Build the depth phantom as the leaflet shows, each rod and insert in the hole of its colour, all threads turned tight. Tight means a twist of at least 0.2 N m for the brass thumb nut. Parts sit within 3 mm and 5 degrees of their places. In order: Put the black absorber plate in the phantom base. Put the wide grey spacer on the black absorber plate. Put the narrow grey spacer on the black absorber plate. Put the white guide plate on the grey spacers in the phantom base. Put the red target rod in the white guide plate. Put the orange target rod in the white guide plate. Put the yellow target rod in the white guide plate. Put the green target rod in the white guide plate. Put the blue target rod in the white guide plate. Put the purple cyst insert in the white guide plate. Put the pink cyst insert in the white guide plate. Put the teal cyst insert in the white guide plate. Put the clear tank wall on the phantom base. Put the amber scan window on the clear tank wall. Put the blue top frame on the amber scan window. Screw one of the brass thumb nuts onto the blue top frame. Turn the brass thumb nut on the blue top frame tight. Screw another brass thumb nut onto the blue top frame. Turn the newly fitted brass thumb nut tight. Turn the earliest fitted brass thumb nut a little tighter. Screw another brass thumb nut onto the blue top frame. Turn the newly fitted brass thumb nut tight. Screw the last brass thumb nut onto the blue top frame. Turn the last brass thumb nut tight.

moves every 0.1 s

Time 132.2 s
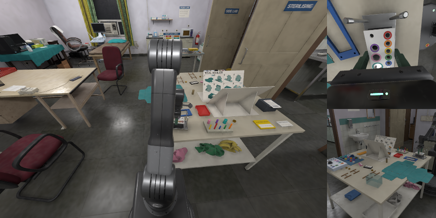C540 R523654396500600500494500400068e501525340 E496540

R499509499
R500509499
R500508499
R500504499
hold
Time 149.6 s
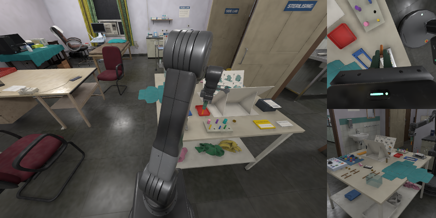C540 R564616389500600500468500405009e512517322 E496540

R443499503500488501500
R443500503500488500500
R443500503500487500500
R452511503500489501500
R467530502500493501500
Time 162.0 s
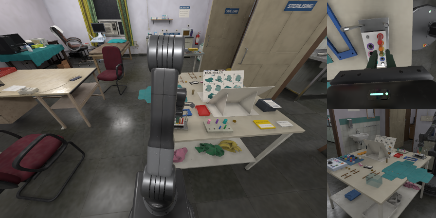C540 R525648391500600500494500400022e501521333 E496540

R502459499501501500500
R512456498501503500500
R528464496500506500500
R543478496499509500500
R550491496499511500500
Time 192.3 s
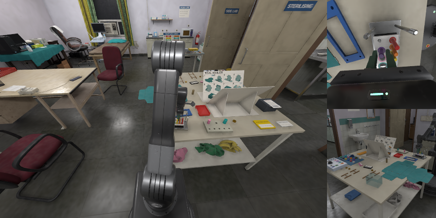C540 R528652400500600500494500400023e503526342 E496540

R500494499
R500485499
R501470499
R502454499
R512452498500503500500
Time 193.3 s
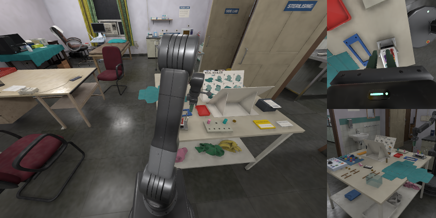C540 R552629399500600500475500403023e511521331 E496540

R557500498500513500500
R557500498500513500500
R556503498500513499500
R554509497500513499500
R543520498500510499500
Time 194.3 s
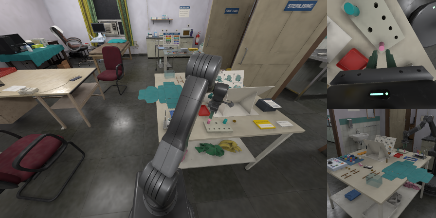C540 R589646398500600500448500414023e533535344 E496540

hold
hold
hold
R499508499500500500504
R498517499
R498521499
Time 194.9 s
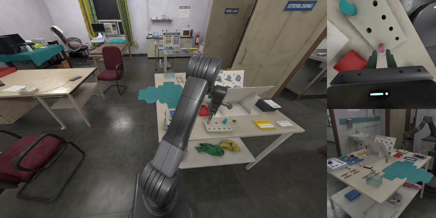C540 R589651398500600500448500414027e534537345 E496540

R499519499
R499516499
R499513499
R499507499
hold
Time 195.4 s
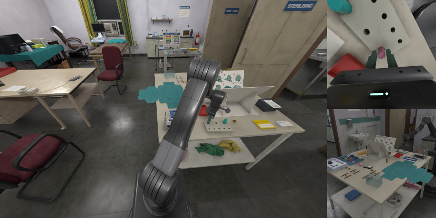C540 R589658398500600500448500414027e536540348 E496540

hold
hold
R499499499500500500474
hold
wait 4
R500498499
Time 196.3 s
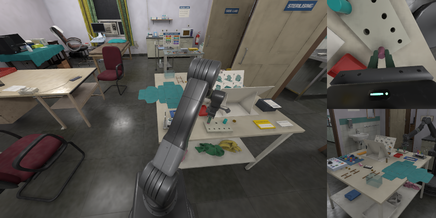C540 R589658398500600500448500414017e536540348 E496540

R500496499
R499492499
R499486499
R499474499
R499458499
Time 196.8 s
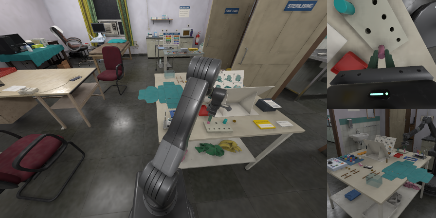C540 R589654398500600500448500414017e535538346 E496540

R499448499
R499444499
R494446499500499500500
R484450500500497500500
R470463500500494500500
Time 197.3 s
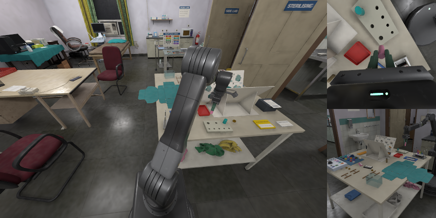C540 R586624398500600500450500413017e527528336 E496540

R456481500500491500500
R447494501500490500500
R444499501500489501500
R444499500500489501500
R444499500500489500500
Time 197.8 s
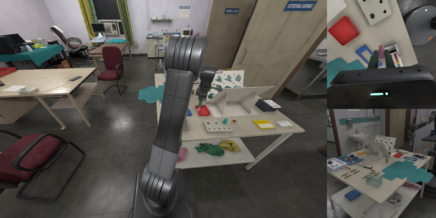C540 R560620399500600500467500406017e513521329 E496540

R443499500500488500500
R444499501500488501500
R444500501500489501500
R445502501500489501500
R453512500500491500500
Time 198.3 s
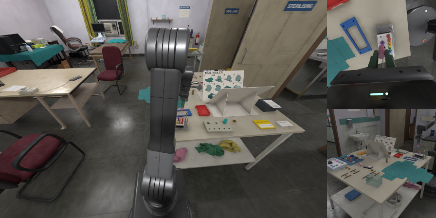C540 R530620400500600500488500401017e501517324 E496540

R468530500500494500500
R483543500500496501500
R494546500
R499537499
R501525499
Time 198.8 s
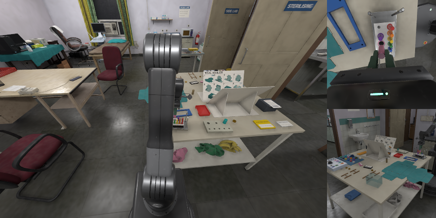C540 R521640400500600500494500400017e499521333 E496540

R500513499
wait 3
R500499499
hold
hold
R501499499
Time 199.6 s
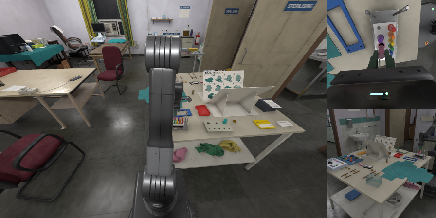C540 R521643400500600500494500400017e499522336 E496540

hold
hold
hold
R500503499
R499506499
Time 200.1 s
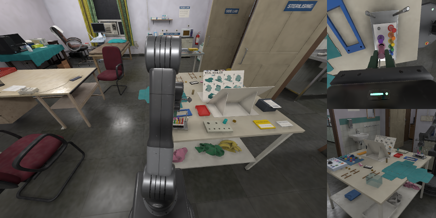C540 R521644400500600500494500400017e499522336 E496540

R499508499
R500509498
R500511498
R500513499
R499512499
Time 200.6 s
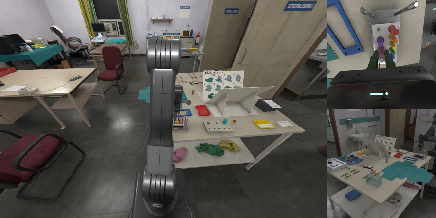C540 R521650400500600500494500400017e500524339 E496540

R500509499
R500504499
R500501499
hold
hold
R500499499500500500510
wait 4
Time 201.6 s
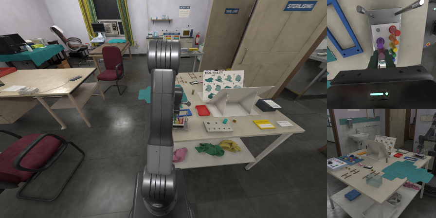C540 R521652400500600500494500400017e500525341 E496540

hold
hold
hold
R499495499
R499486499
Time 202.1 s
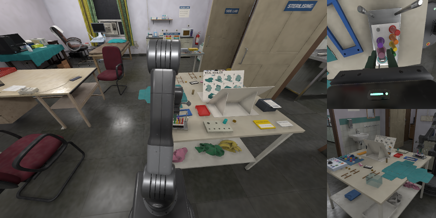C540 R521651400500600500494500400027e500525341 E496540

R500473499
R501459499
R509454499500502500500
R523459499500505500500
R538472499500507500500
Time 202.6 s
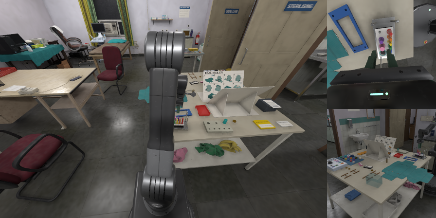C540 R528631400500600500489500401027e500519330 E496540

R549487498500509500500
R553497498500510500500
R554500499500510499500
R554500499500510499500
R554500498500510499500
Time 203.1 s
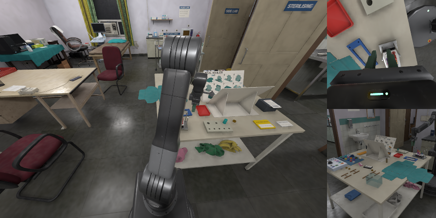C540 R556629399500600500471500404027e512522332 E496540

R554500498500510500500
R553499498500510500500
R554499499500510499500
R553499498500510499500
R553499498500510499500
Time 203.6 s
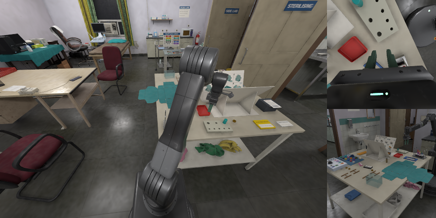C540 R585629399499600500454500411027e526529338 E496540

R553499498500509499500
R553499499500509500500
R553499499501510500500
R551504498501510499500
R548513498500509499500
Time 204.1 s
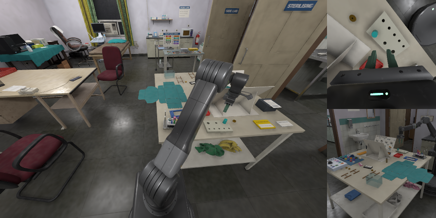C540 R614631398500600500439500421027e543540343 E496540

R536524499500507499500
R519534499
R505533499
R500523499
R499512499
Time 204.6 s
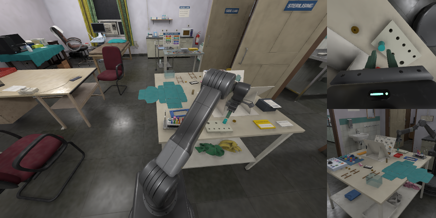C540 R621645398500600500435500424027e552550347 E496540

R499504499500501500500
hold
R499499499500500500500
R499499499
R499504500500500500505
R499512500
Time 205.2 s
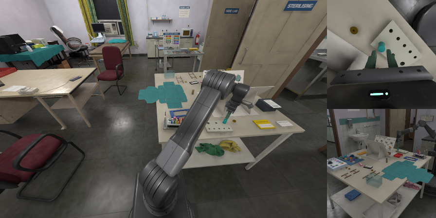C540 R621648398500600500435500424028e552551348 E496540

R499519500
R499520499
R498518499
R498514499
R499509499
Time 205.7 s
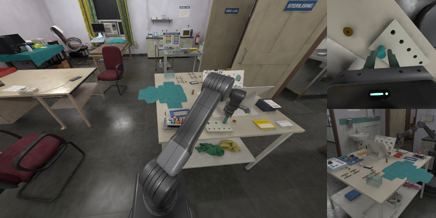C540 R621657398500600500435500424032e554555350 E496540

hold
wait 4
R499499500
hold
hold
hold
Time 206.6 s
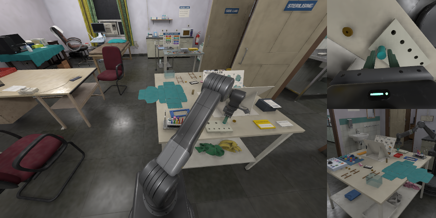C540 R621658398500600500435500424032e554556350 E496540

R499499499500500500468
hold
hold
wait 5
R499498499
R499496499
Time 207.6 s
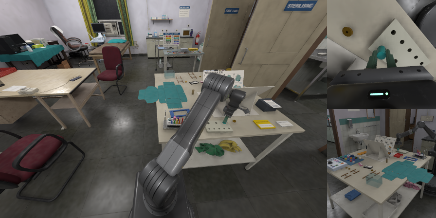C540 R621658398500600500435500424022e554556350 E496540

R499491499
R499485499
R499472499
R499456499
R499445499
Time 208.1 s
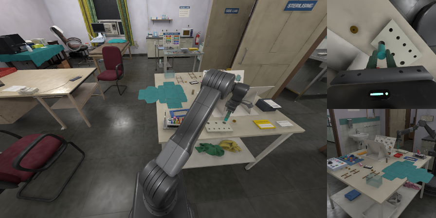C540 R621643398500600500435500424022e552551348 E496540

R499442499
R493446499500499500500
R481453499500497500500
R465465499500494500500
R452483500500492500500
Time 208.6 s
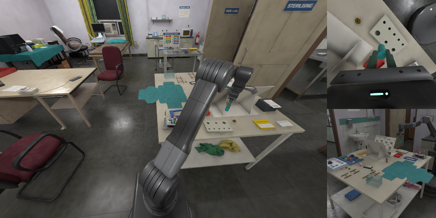C540 R611620399500600500440500420022e543539342 E496540

R444495500500491500500
R442499500500490500500
R442499499500490500500
R442499499500490501500
R442499500500490501500
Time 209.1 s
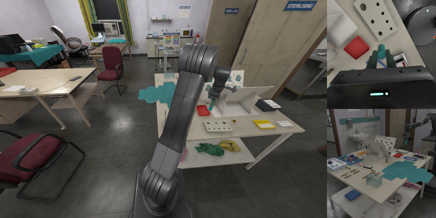C540 R581620399500600500455500411022e525527335 E496540

R442499500500490500500
R442499500500491500500
R443499499500491501500
R443499499500490501500
R442499499500490500500
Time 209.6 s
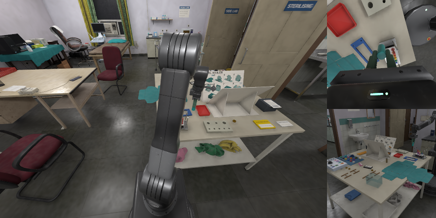C540 R550620400500600500472500404022e510520329 E496540

R442499500500491500500
R443499500500491501500
R443499500500490501500
R443500500500490500500
R450511500500492500500
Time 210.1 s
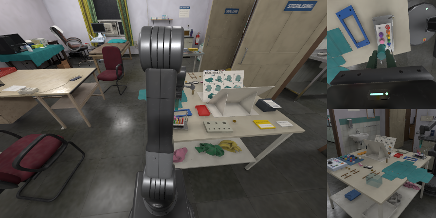C540 R520620401501600500489500401022e498516323 E496540

R465529500500494501500
R481543500
R493547500
R499539499
R500526499501499500500
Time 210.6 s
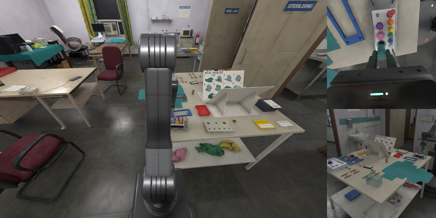C540 R513641401500600500493500400022e495520333 E496540

R500513498
hold
R500500499
hold
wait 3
R501500499
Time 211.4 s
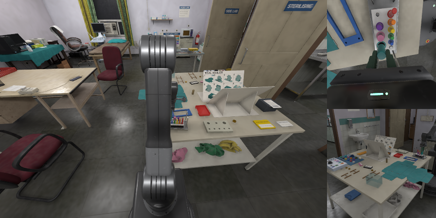C540 R513643401500600500494500400022e495521335 E496540

hold
hold
hold
R500503499
R500508499
R500512499
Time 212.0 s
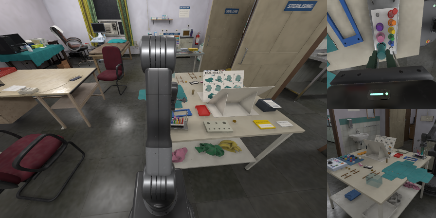C540 R513645401500600500494500400022e495522336 E496540

R500514499
R499514499
R499512499
R500507499
hold
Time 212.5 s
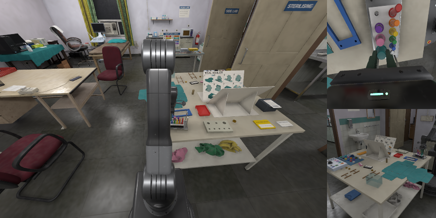C540 R513652401500600500494500400022e496525340 E496540

hold
hold
R500500499500500500510
hold
R500499499
hold
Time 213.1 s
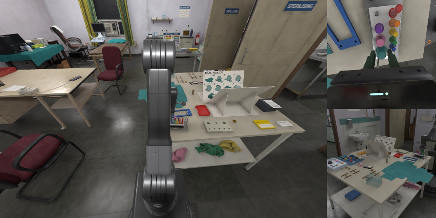C540 R513652401500600500494500400032e496525341 E496540

hold
hold
R499495499
R500487499
R499474498500499500500
R497460497500497500500
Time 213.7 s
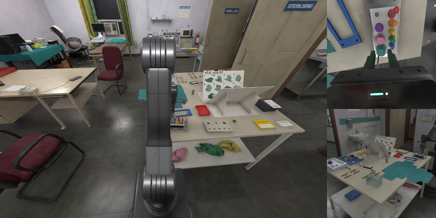C540 R513646400500600500495500400032e495522337 E496540

R491453495500488500500
R483455490500476500500
R476462487500467500500
R473470485500461500500
R472476484500458500500
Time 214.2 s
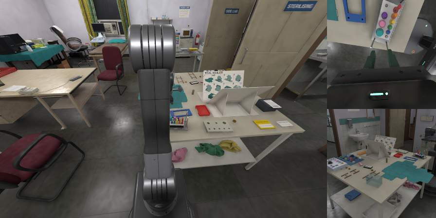C540 R505626397500600501533501406032e492515319 E496540

R471478483499458500500
R472479484499460500500
R475481486500464500500
R481485489500471500500
R487490492500481500500
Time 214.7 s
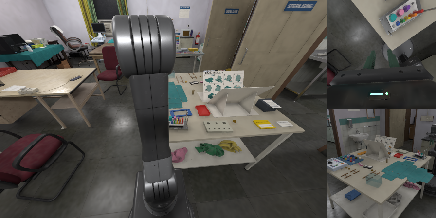C540 R490615388500600501589500455032e490512307 E496540

R493495496500490500500
hold
R500499500
hold
hold
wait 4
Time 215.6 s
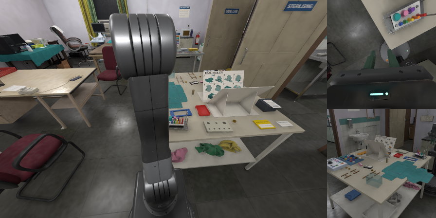C540 R488613388500600501593500463032e490511305 E496540

B500501499
B501505494
B501510487
R499500500 B502516479
B503521472
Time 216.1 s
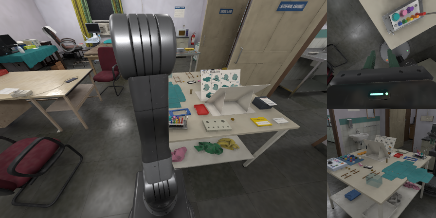C540 R488613388500600501593500463032e490511306 E496540

B505526466
B505531460
B506536453
B507541447
B508545442
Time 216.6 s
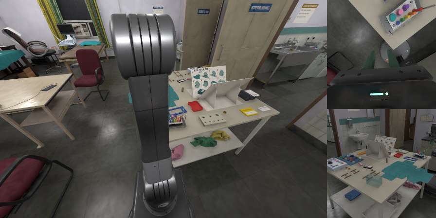C540 R488613388500600501593500463032e491511306 E496540

B509548437
B510552432
B511555427
B511558424
R500500500 B512560421
